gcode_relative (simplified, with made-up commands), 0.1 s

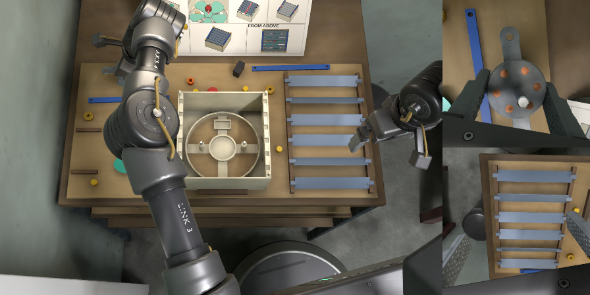R 357 -126 256, 0 0 -100, 0 100 0, 110. L 726 345 84, 19 31 -93, 85 -53 0, 59. Base. Camera 168 260 1045, 30 -9 -95, -25 -97 1

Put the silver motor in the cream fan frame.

T2 G91 G1 X-9.8 Y-7.9 Z18.5 A0.0 B0.0 C0.0 S49.6
